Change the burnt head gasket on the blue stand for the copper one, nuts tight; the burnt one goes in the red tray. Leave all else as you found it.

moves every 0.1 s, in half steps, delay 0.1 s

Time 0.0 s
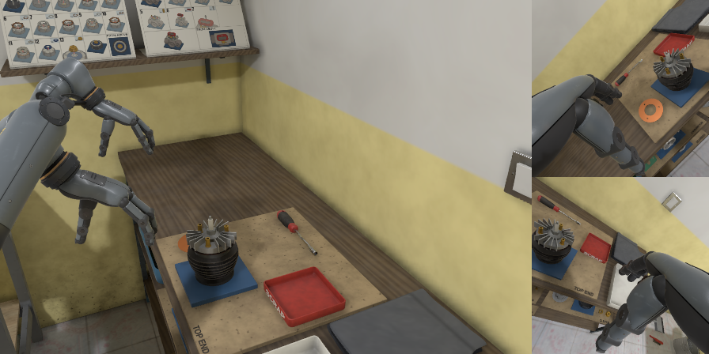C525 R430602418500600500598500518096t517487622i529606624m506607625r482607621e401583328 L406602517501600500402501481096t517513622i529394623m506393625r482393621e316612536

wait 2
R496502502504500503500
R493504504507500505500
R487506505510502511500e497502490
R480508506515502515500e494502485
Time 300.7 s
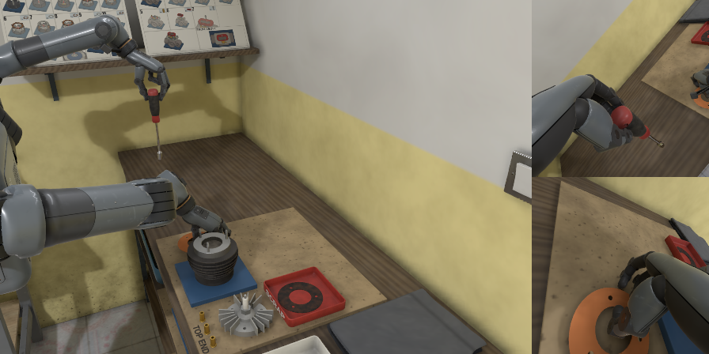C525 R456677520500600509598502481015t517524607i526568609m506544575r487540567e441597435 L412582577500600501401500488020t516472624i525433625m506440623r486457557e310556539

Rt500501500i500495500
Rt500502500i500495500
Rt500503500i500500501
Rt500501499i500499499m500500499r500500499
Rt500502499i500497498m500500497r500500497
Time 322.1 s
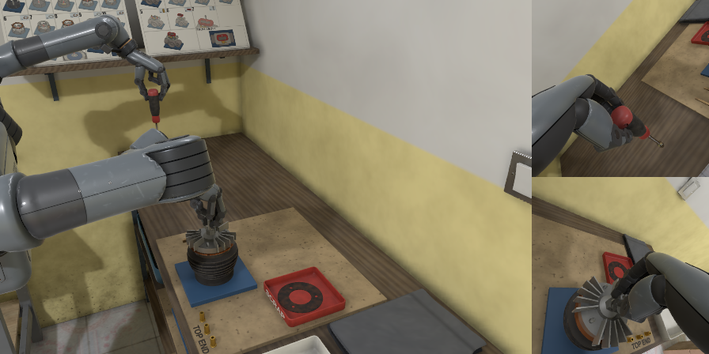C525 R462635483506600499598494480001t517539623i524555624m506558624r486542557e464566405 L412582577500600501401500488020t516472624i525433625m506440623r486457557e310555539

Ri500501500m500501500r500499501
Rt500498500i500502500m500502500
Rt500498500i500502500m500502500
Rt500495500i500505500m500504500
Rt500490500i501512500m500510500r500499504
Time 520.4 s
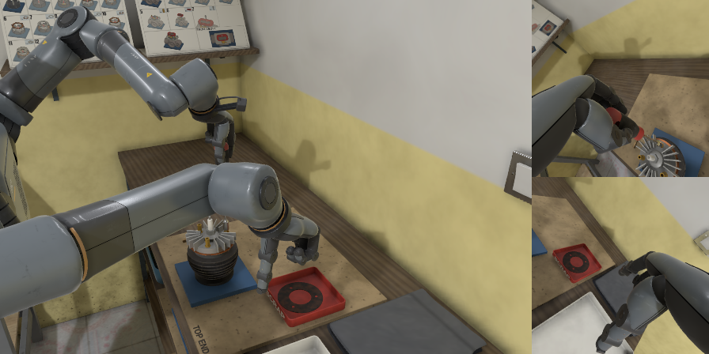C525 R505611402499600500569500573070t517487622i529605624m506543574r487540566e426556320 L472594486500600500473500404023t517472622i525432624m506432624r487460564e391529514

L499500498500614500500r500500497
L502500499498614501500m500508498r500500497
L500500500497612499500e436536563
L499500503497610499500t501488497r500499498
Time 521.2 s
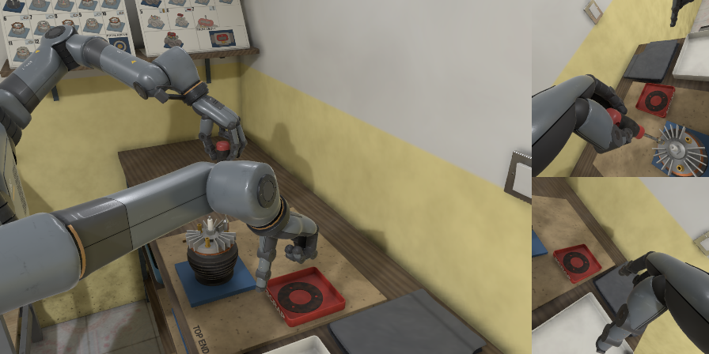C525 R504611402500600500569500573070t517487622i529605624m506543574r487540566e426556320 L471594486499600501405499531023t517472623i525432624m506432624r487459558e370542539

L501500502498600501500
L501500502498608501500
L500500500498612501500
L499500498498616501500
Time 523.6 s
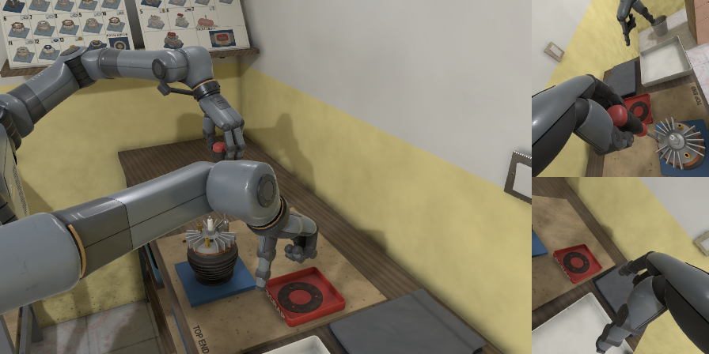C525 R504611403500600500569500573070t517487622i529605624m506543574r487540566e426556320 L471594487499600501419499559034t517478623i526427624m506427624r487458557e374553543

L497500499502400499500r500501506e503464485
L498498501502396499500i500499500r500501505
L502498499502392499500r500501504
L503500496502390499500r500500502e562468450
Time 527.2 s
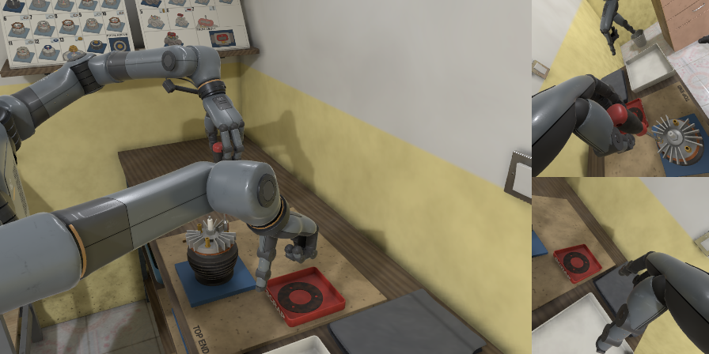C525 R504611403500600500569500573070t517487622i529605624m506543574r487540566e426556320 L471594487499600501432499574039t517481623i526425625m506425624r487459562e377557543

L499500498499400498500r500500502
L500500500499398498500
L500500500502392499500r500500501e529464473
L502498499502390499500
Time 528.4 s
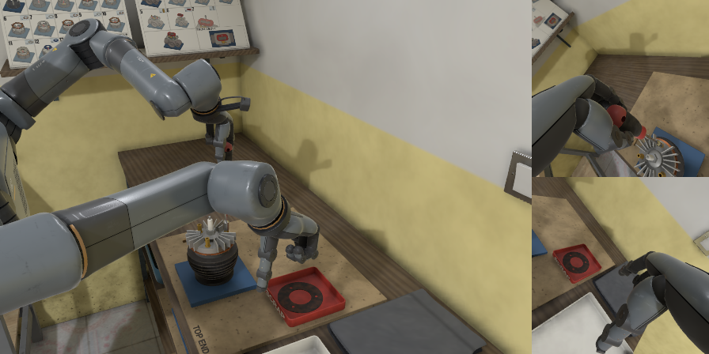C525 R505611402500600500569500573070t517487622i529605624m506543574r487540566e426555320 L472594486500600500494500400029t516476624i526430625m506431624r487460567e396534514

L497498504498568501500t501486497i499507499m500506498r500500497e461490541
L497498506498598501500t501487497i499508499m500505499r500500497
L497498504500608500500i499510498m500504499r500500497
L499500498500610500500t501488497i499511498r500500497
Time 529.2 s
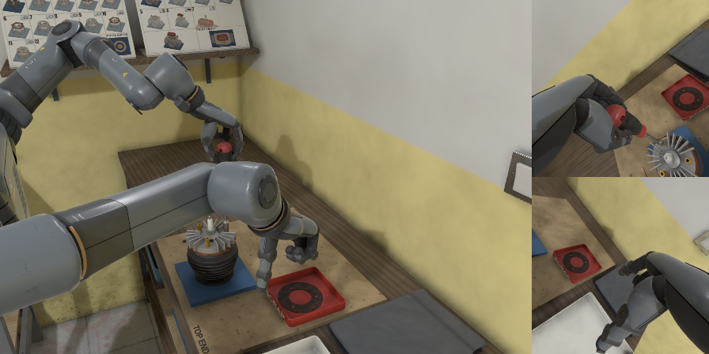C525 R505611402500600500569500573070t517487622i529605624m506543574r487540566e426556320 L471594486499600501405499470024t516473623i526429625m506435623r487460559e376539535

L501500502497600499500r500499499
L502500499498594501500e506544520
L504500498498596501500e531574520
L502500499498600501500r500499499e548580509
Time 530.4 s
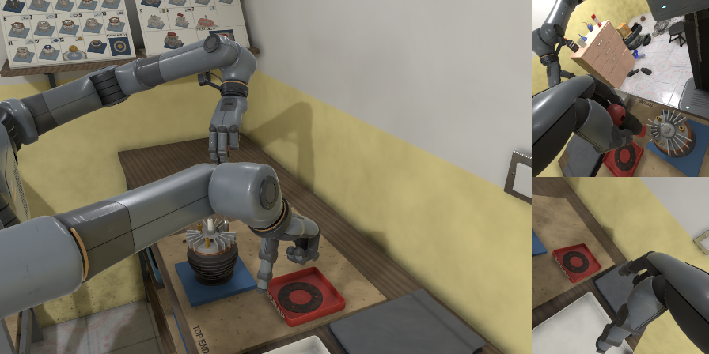C525 R505611402499600500569500573070t517487622i529605624m506543574r487540566e426556320 L472594486500600500517500599024t517473623i526429625m506435623r487458557e396564531

hold
hold
Lt501493499i500506499m500502500
L500498500500490500500t500499500i500501500m500501500
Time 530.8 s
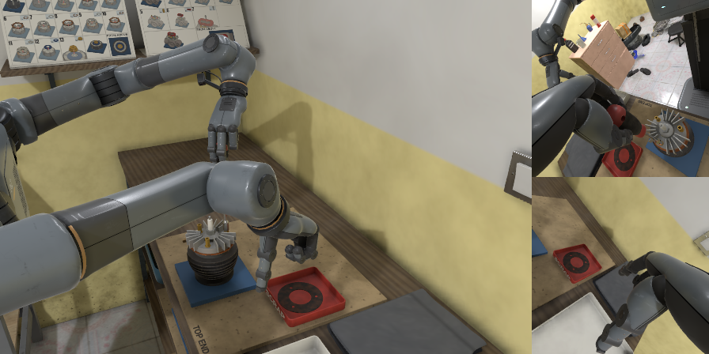C525 R505611402500600500569500573070t517487622i529605624m506543574r487540566e426556320 L471594486500600500517500599024t517473623i526429625m506435623r487458557e396564531

L498498501502452499500t500501500i500499500m500499500
L499500503502412499500t500501500i500498500m500498500e430484552
L497500504500394500500t500501500i500498500m500497500
L496498502500390500500t500502500i500497500m500497500
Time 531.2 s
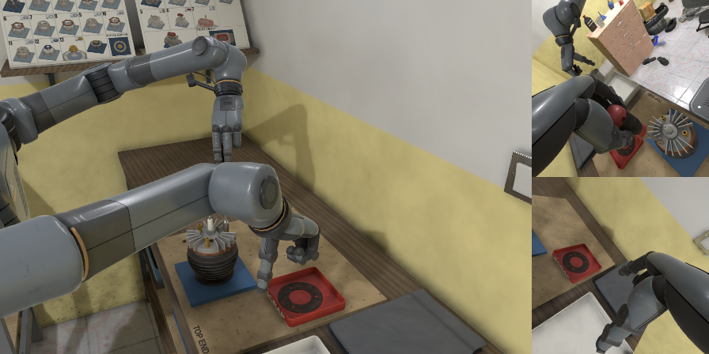C525 R505611402499600500569500573070t517487622i529605624m506543574r487540566e426556320 L472594486500600501483499599028t516475624i526428625m506434623r487458557e389562537

L499500498499394498500t500506500i500496500m500494501r500501503e427454525
L500500496501398497500i500498500m500494501r500501505
L500500496501402497500m500495501r500502506
L501500497499402498500t501502500i500501500r500501506
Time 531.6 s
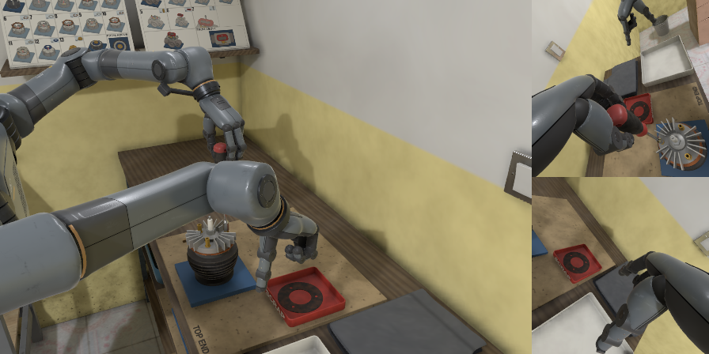C525 R505611402500600500569500573070t517487622i529605624m506543574r487540566e426556320 L471594486499600501418499558037t516480624i526424625m506428624r487459560e374553543

L500500500499400498500
L500500500502394499500m500499500r500500503
L500498500502390499500e549466460
L501498497502388499500
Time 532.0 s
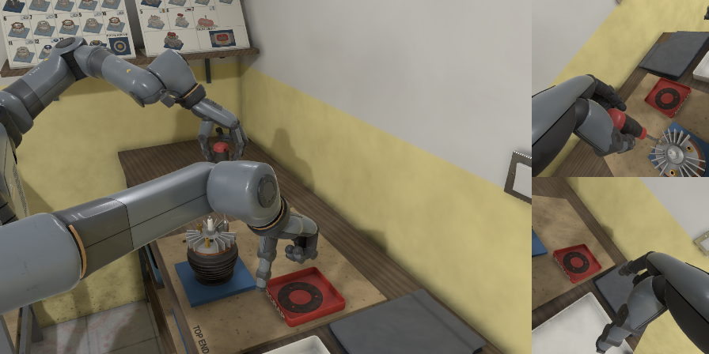C525 R505611403500600500569500573070t517487622i529605624m506543574r487540566e426556320 L471594486499600500401499486040t517481623i526425625m506425624r487460566e375547540

L502500499503388501500e572468435
L500502500503388501500
L500500500503388501500t500495500i499506500m500505500e571476420
L499500498503388501500t500489500i499511500m500511500e559454401
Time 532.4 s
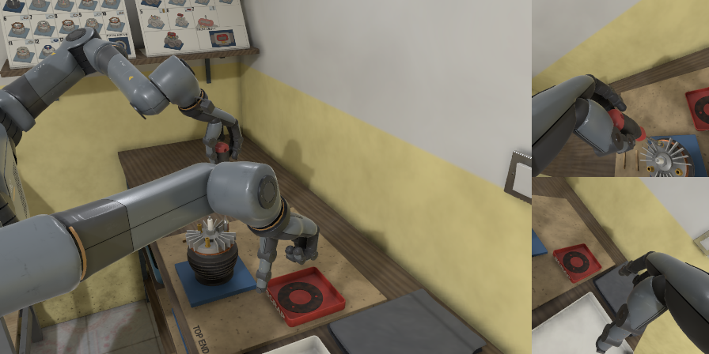C525 R505611402500600500569500573070t517487622i529605624m506543574r487540566e426556320 L471594486500600499443500418040t517481623i526425625m506425624r487460566e389541528

L499498498503410501500t500496500i500502500m500501500e537446403
L496496497503454501500t500492499i500503499m500502499r500499498e514462441
L497496499500508500500t502487497i500506498m500503498r500500497
L497498504498562501500t502487497i499508498r500500497e463488537
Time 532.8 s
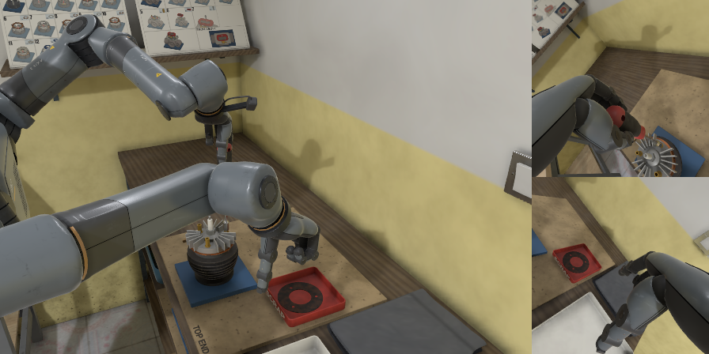C525 R505611402500600500569500573070t517487622i529605624m506543574r487540566e426555320 L472594486500600501502501400030t516476624i526429625m506430624r487460566e397532511

L497500506498598501500t502486496i499511497m500506498r500500497
L497500504498610501500i499512497m500505499r500500497
L498500501500612500500r500500497
L501500497500612500500r500500497
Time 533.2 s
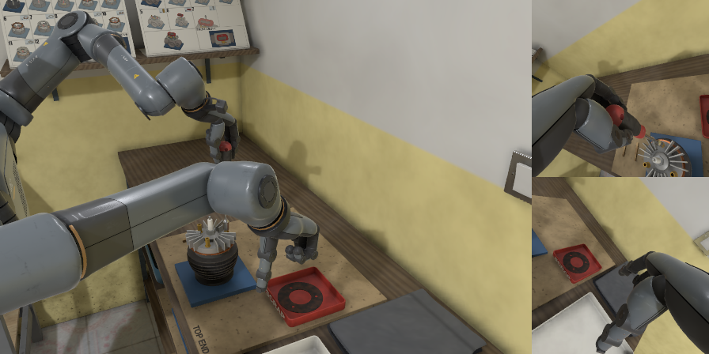C525 R505611403500600500569500573070t517487622i529605624m506543574r487540566e426555320 L471594486499600500444500417025t517473623i526430625m506434623r487460562e387532523

L501500497498612501500
L500500500497614499500r500499498
L499500503497610499500e455532539
L499500503497602499500
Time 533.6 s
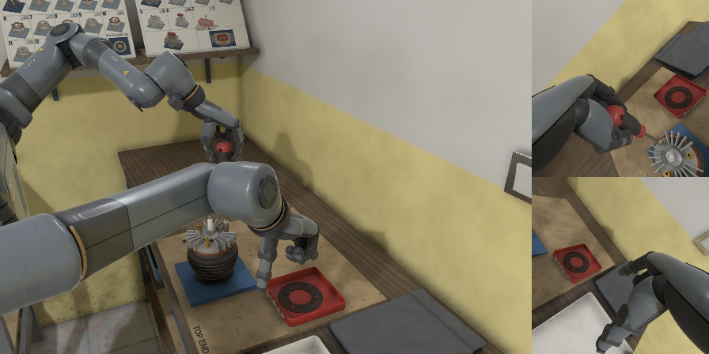C525 R505611402500600500569500573070t517487622i529605624m506543574r487540566e426555320 L471594486499600501401499486025t517474623i526430625m506435623r487459559e374540537

L500498500497596499500r500499499e500542521
L501498497498598501500e525572521
L502498499498600501500e547584512
L501500502498604501500
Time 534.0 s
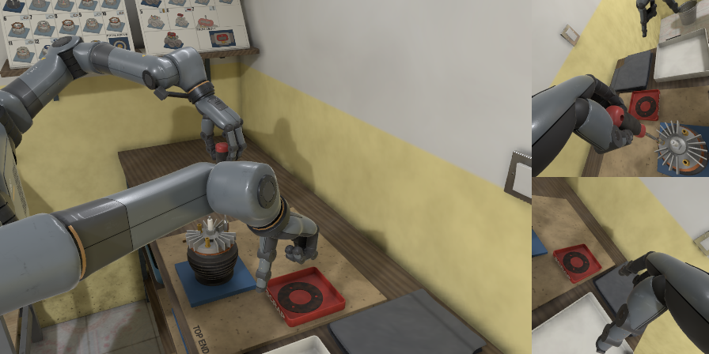C525 R505611402500600500569500573070t517487622i529605624m506543574r487540566e426556320 L471594486500600501418499557025t517474623i526430625m506435623r487458557e373550542

L500498500498610501500t502488497i499509498m500503499r500499499
L499498498498614501500t501495499i500504499m500501499
L500498496499610503500t500501500i500499500m500499500r500501500e590522439
L500498496499576503500i500499500r500501501
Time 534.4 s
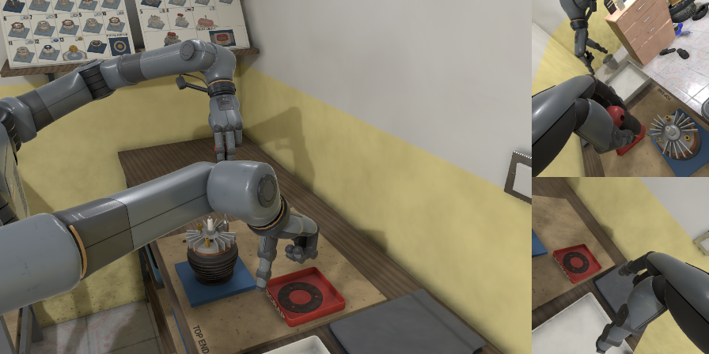C525 R505611403500600500569500573070t517487622i529605624m506543574r487540566e426556320 L471594487501600501483499599025t517474623i526430625m506435623r486457557e388562537

L499498498499526503500t500501500i500498500m500498500
L496498502500468500500t500502500i500498500m500497500
L496500505502420499500t500505500i500496500m500494500e433482549
L495500503500396500500m500494501r500501504
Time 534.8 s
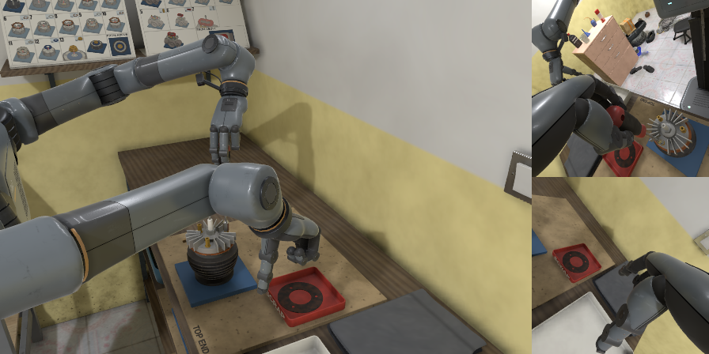C525 R505612402499600500569500573070t517487622i529605624m506543574r487540566e426556320 L472594486500600501506499600030t517476623i526427625m506432623r487458557e394563533

L497498499500388500500t500504500i500499500m500495501r500502506
L501500497500392500500r500502506
L501500497499398498500r500500505e441452513
L501500497499402498500
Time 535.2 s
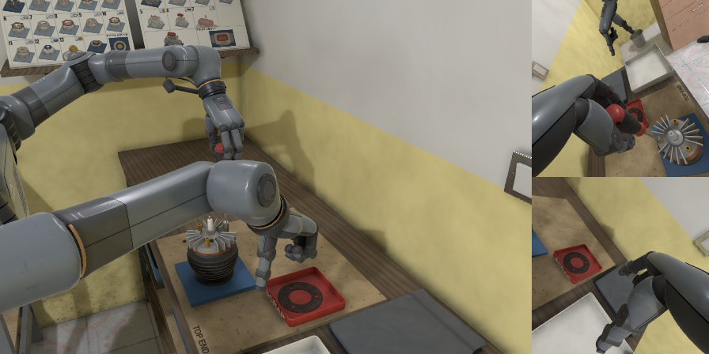C525 R504611403500600500569500573070t517487622i529605624m506543574r487540566e426556320 L471594487499600501433498574039t517481623i526425625m506426624r487460563e377556542

L499498498499402498500m500499500
L497500499501400497500r500500501
L499500498502396499500
L501500497502392499500
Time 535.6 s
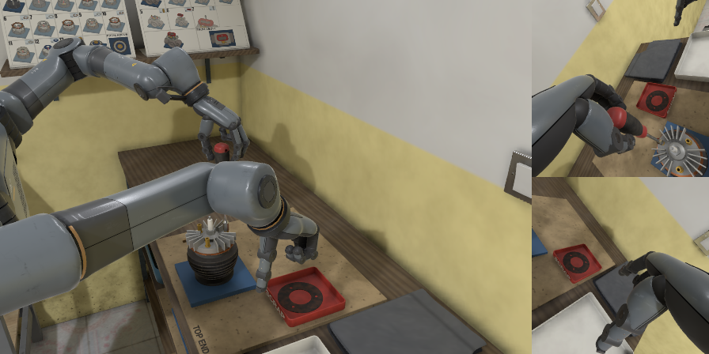C525 R505611402500600500569500573070t517487622i529605624m506543574r487540566e426556320 L471594486499600500400499510040t517481623i526425625m506425624r487460566e373548542

L504500498502388499500e560466450
L502500499502388499500
L500498500503388501500
L499500498503388501500t500496500i500504500m500503500e575476420
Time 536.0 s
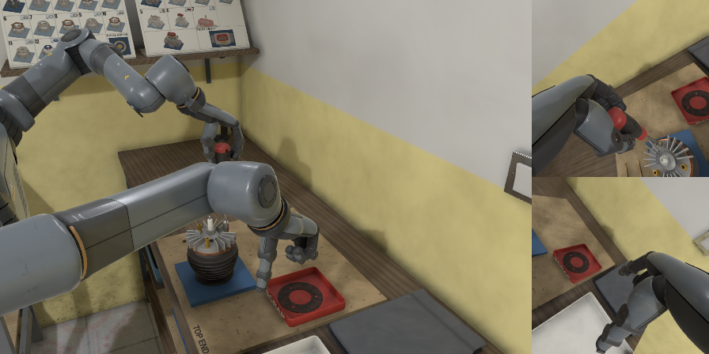C525 R505611402500600500569500573070t517487622i529605624m506543574r487540566e426556320 L471594486500600499425499434040t517481623i526425625m506425624r487460566e384542532

L499500498504388503500t500491500i499510500m500509500e561456402
L499500498504402503500t500498500i500501500m500501500e543444396
L499496498503444501500t500494499i500502499m500502499r500500499e517458430
L497496499502496499500t501490498i500504499m500503499r500500497
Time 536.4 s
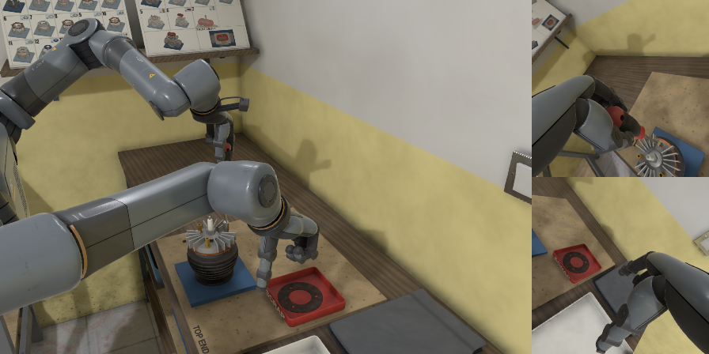C525 R505611402500600500569500573070t517487622i529605624m506543574r487540566e426555320 L472594486500600500495500400030t517476623i526430625m506430624r487460566e396534513

L497500504500554500500t501485497i499508499m500507499e468488530
L498500505498592501500t501492498i500505499m500505499r500500497
L497500504498608501500t500491498i500506499m500505499r500500497
L497500499498612501500t501489497m500506498r500500497
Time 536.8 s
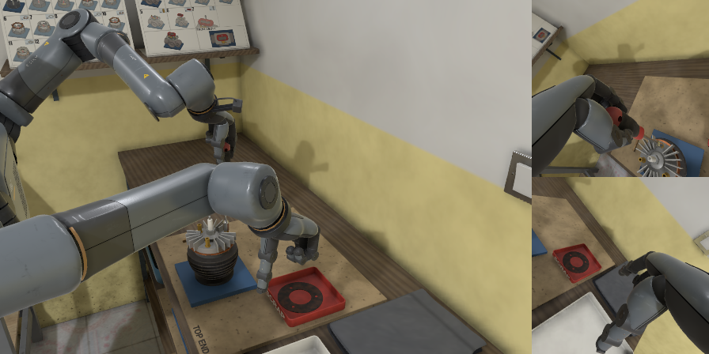C525 R505611402500600500569500573070t517487622i529605624m506543574r487540566e426555320 L472594486500600500466500406026t517473623i526431625m506430624r487460563e391530517

L499502498498614501500t501487497i500507498r500500497
L500502500498614501500m500506498r500500497
L500502500497612499500t501486497i499508498m500507498e439538557
L498500501497612499500r500499498
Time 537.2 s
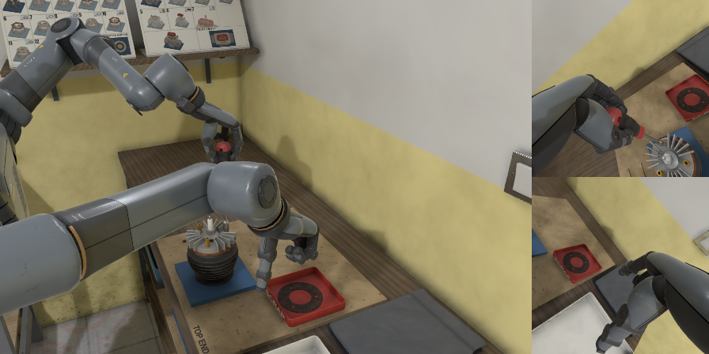C525 R505611402500600500569500573070t517487622i529605624m506543574r487540566e426555320 L471594486499600500408499462025t517473623i525432624m506431624r487460559e377537533

L498500501499604498500
L503502501499596498500
L504502500498596501500r500499499e520562521
L502500499498598501500e541582517
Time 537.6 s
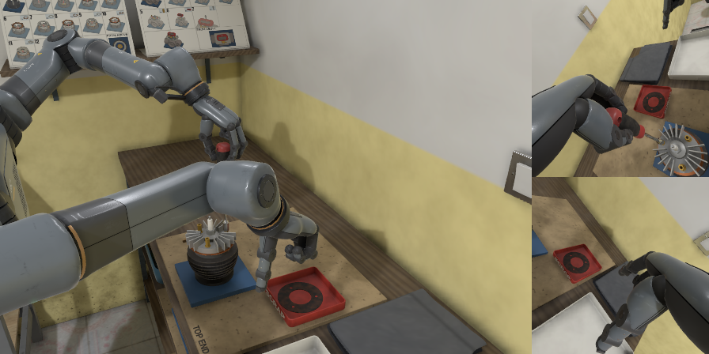C525 R505611402500600500569500573070t517487622i529605624m506543574r487540566e426556320 L471594486500600501407499537025t517473623i525432624m506431624r487459557e371544540

L501502502498600501500
L501502502498606501500
L499500498496612502500
L499500498498614501500
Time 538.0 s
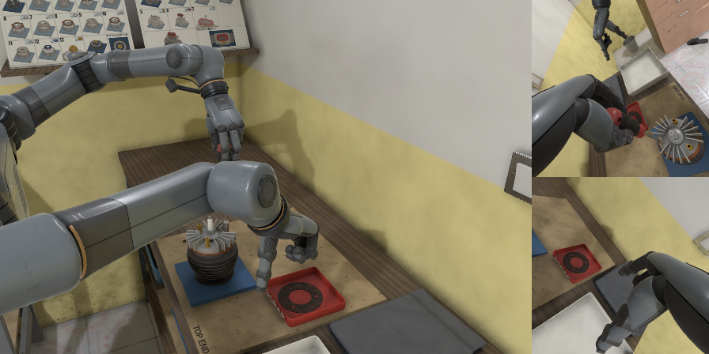C525 R505611403500600500569500573070t517487622i529605624m506543574r487540566e426556320 L471594486500600501457499590025t517473623i525432624m506431624r487458557e382558540

L501502497498588501500e571512447
L499502498499544503500
L497500499501514502500
L496500502t500488497i500506499m500506498r500499500
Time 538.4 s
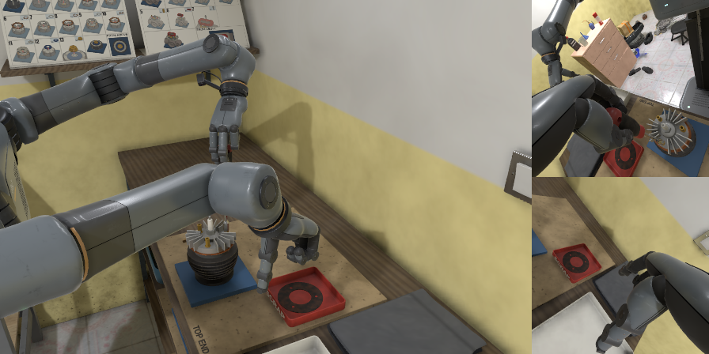C525 R505611402499600500569500573070t517487622i529605624m506543574r487540566e426556320 L472594486500600500516500599025t517473623i525432624m506431624r487458557e396562531

Lt500490497i500505499m500505498
L501502502500498500500t500495499i500503499m500503499
Lt501500500i500501500m500501500r500501500
L500500500500472500500t500501500i500499500m500499500
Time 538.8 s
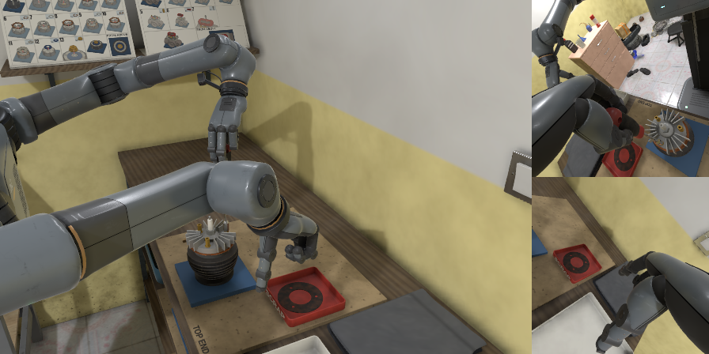C525 R505611403500600500569500573070t517487622i529605624m506543574r487540566e426556320 L471594486500600500517500599026t517474623i525432624m506431624r486457557e396562531

L498500501503428501500t500501500i500498500m500498500
L497502504503396501500t500501500i500497500m500497500
L497500504499386498500t500502500i500497500m500497500e410464548
L498498501499388498500t500505500i500496500m500496500r500501504
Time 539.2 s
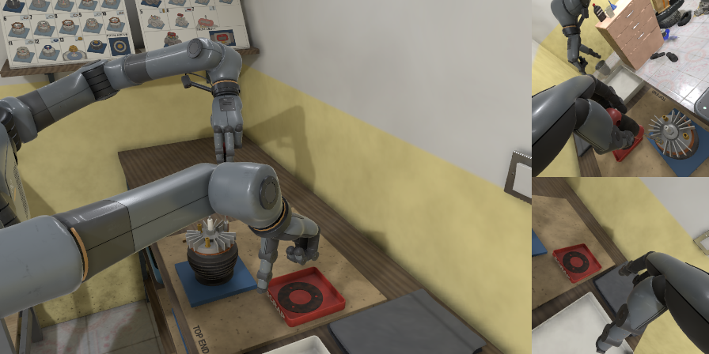C525 R505611402499600500569500573070t517487622i529605624m506543574r487540566e426556320 L472594486499600502472498596030t517476623i526430624m506429624r487458557e386561539

L498498496501396497500t500505500r500501505e434442512
L500500496501400497500i500498500r500501505
L501498497499402498500i500499500r500501506
L500498500499404498500
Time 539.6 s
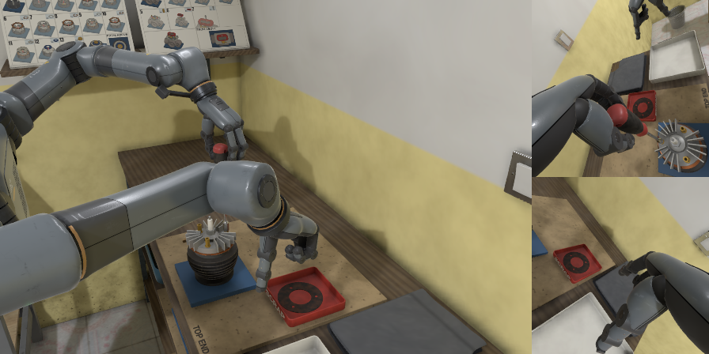C525 R505611402500600500569500573070t517487622i529605624m506543574r487540566e426556320 L471594486499600501412499547038t517480623i526426624m506425624r487459561e372550542

L500498500502398499500
L502500499502390499500r500500502e544464463
L502500499502386499500
L501498497502384499500t500499500e570464436
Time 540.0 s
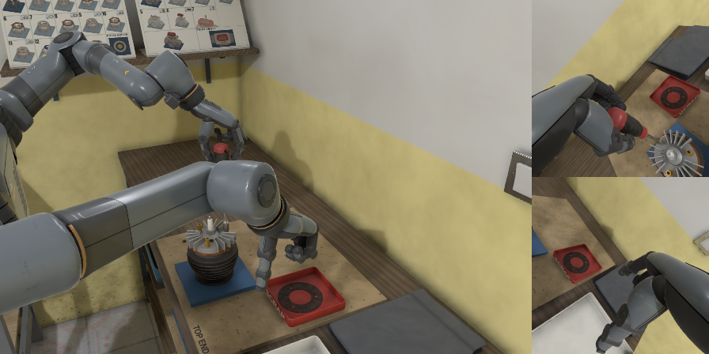C525 R505611403500600500569500573070t517487622i529605624m506543574r487540566e426556320 L471594486499600499404499473039t517481623i526425624m506425624r487460566e376543538

L501500497503384501500t500493500i499506500m500506500
L500498500503384501500t500490500i499510500m500511500
L498500501503418501500t500497500i500501500m500501500r500500499
Lt501493498i500502499m500501499r500500497
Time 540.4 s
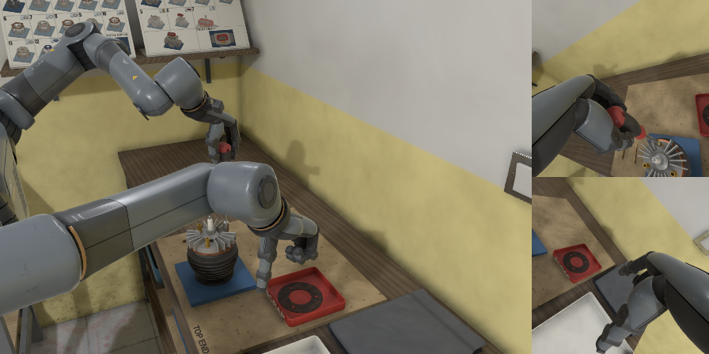C525 R505611402500600500569500573070t517487622i529605624m506543574r487540566e426555320 L471594486500600499458499409029t517476623i526430625m506431624r487460567e391538523

L498500501501528502500t502488497i500504499m500502499e484496513
L498500501501580502500m500504499r500500497
L496500502498608501500t501490498i499507499m500505499r500500497e432514568
L496500502498614501500t501489497i499508498m500505498r500500497
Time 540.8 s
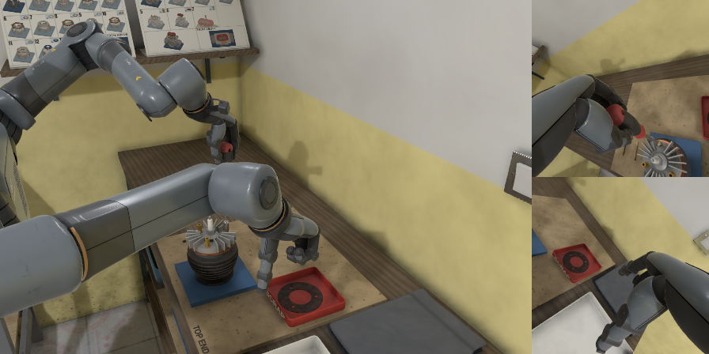C525 R505611402500600500569500573070t517487622i529605624m506543574r487540566e426556320 L472594486500600500447500415026t517473623i526429625m506431624r487460564e389538525

L498500501498616501500r500500497
L500500500498618501500t501487497i499509498m500506498r500500497e435532552
L500500500497612499500
L500500500497604499500r500499498
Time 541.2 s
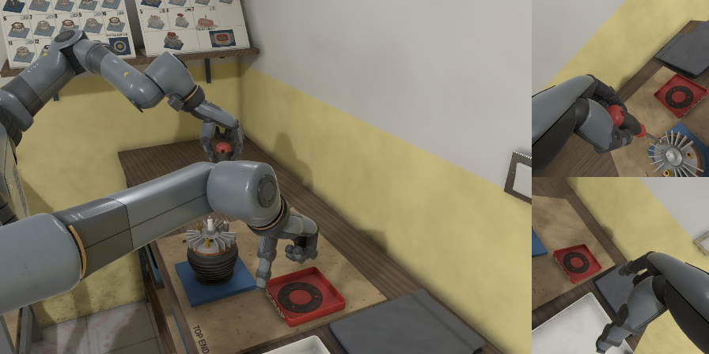C525 R505611403500600500569500573070t517487622i529605624m506543574r487540566e426556320 L471594486499600501401499485025t517473623i526430624m506432623r487460560e375544538

L500500500497598499500
L502500499497598499500e524560515
L504498498498598501500m500505499r500499499e546588510
L503500501498604501500
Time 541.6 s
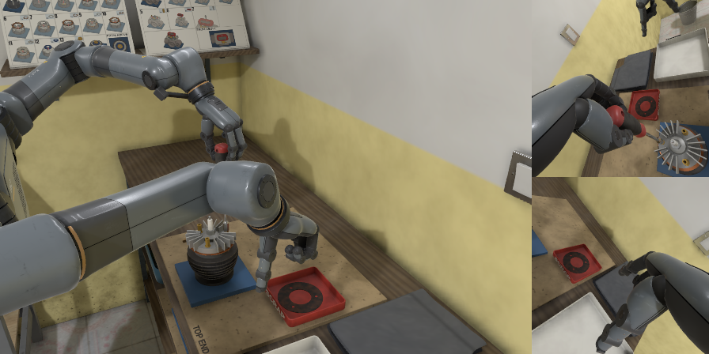C525 R505611402500600500569500573070t517487622i529605624m506543574r487540566e426556320 L471594486500600501417499557025t517473623i526431624m506432623r487459558e373553543

L501500502498612501500
L499500498498618501500r500499499
L498500496497614504500t500489498i500507499m500504499e588518436
L498500496497574504500t500496499i500502499m500502499
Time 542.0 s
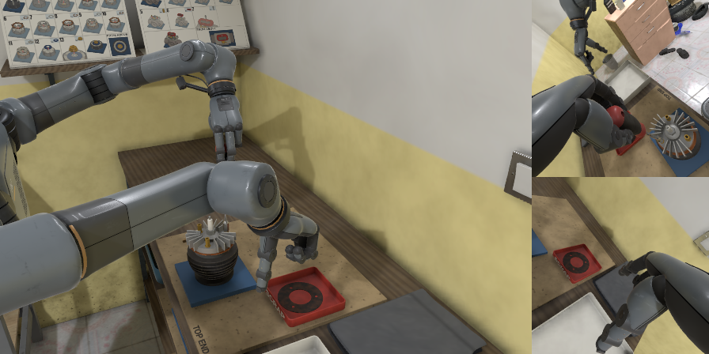C525 R505611403500600500569500573070t517487622i529605624m506543574r487540566e426556320 L471594487501600501484499599025t517473623i526431624m506432624r487458557e389565538

L501500497498522501500t500501500i500499500m500499500r500501501
L498500501502460499500e467490527
L495498503503410501500t500501500i500498500m500498500
L495498503500388500500t500502500i500497500m500497500
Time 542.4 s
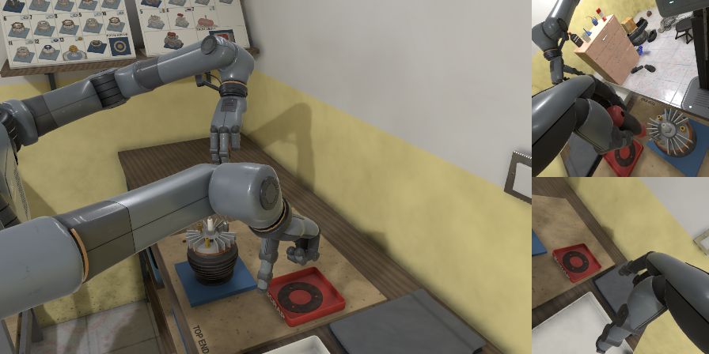C525 R505611402499600500569500572070t517487622i529605624m506543574r487540566e426556320 L472594486500600501503499600028t517475623i526430624m506431624r487458557e393565534

L498500501499386498500t500505500i500495500m500495500r500500501e414462543
L501500497499390498500t500506500i500495500r500501504e424442524
L500498496499394498500t500504500i500498500r500501505
L500500496500398500500i500501500r500501506
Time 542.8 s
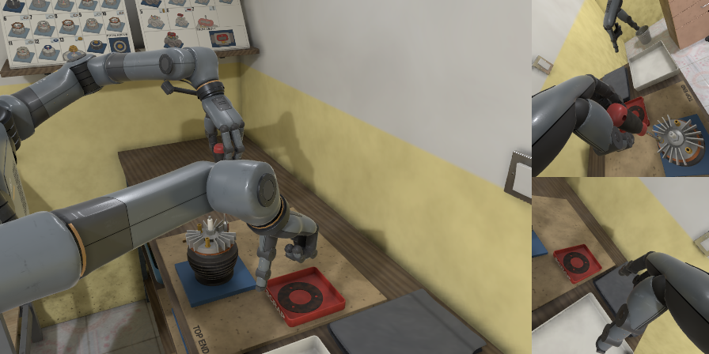C525 R505611403500600500569500573070t517487622i529605624m506543574r487540566e426555320 L471594487499600501429499570037t517480623i526424624m506426624r487459559e376557543

L499500498499400498500m500499500r500500505
L501500502501398497500
L500498500502392499500r500500502
L501498497502384499500e558466456
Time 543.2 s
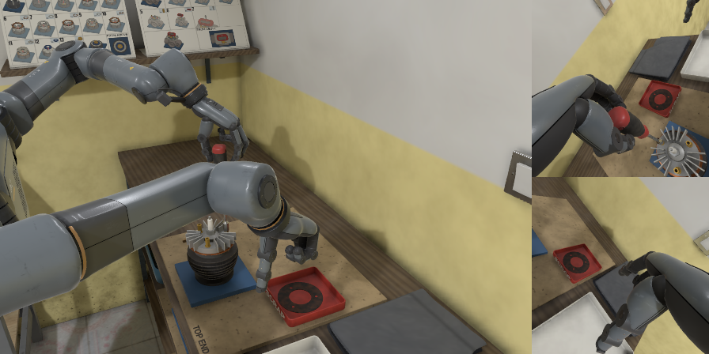C525 R505611402500600500569500573070t517487622i529605624m506543574r487540566e426556320 L471595486499600500400499502039t516481623i526425624m506425624r487459566e374550542

L503498496502380499500
L503498496503380501500e575458424
L500500500503380501500
L500500500503378501500t500498500i500502500m500502500e568456401
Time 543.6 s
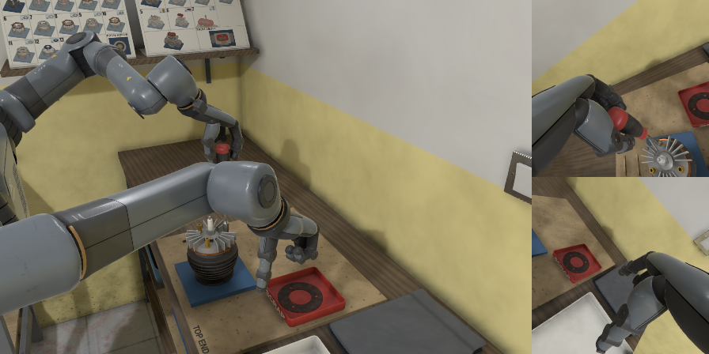C525 R505611402500600500569500573070t517487622i529605624m506543574r487540566e426556320 L471594486500600499435499424039t516481623i526425624m506425624r487460566e387543530

L497502499504380503500t500492500i499508500m500507500e552434375
L497496499503388501500t500498500i500502500m500502500e536430366
L498494496502430499500t501495499i500501500m500501500r500500499e517456408
Lt501490498i500504499m500504499r500500497
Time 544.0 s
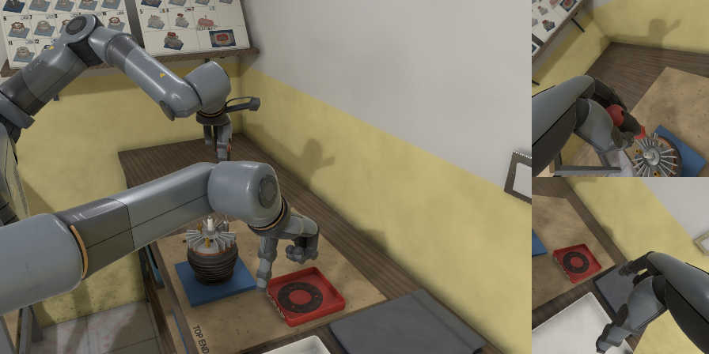C525 R505611402500600500569500573070t517487622i529605624m506543574r487540566e426556320 L471595487500600500517500401030t516477623i526430624m506429624r487460566e398531506

Lt501484496i499508498m500507498
L498500505t501489498i500506499m500505499r500500497
Li499507499m500504499r500500497
Lr500500497
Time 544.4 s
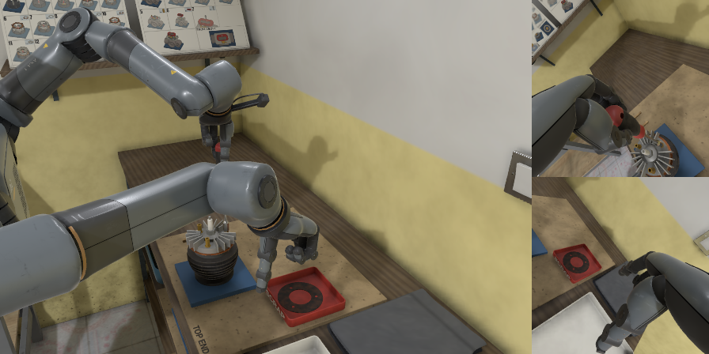C525 R505611403500600500569500573070t517487622i529605624m506543574r487540566e426556320 L471594486500600500527500404026t516473622i526430624m506431624r487460563e399529501

Lt501490498i499508499m500505499r500500497
Lr500500497
hold
L496500502t502488497r500499498
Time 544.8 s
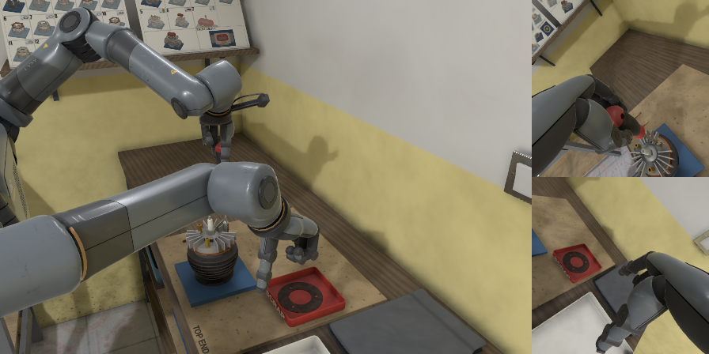C525 R505611402500600500569500573070t517487622i529605624m506543574r487540566e426556320 L471594486500600500526500404026t516473623i526430625m506432624r487460559e399529501

hold
hold
Lr500499499
hold
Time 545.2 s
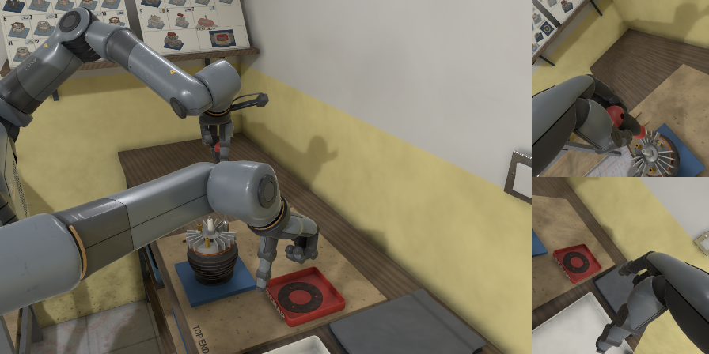C525 R505611402500600500569500573070t517487622i529605624m506543574r487540566e426556320 L471594486500600500526500404026t516473623i526430625m506432624r487459558e398529502

L501500502500520500500t503480494i499512497m500509497r500499500e489490506
L501500502500556500500t504469488i499518494m500514494
L498500501500582500500t504468488m500514494
L498500501498590501500t505466487i498520494m500516494e446486560
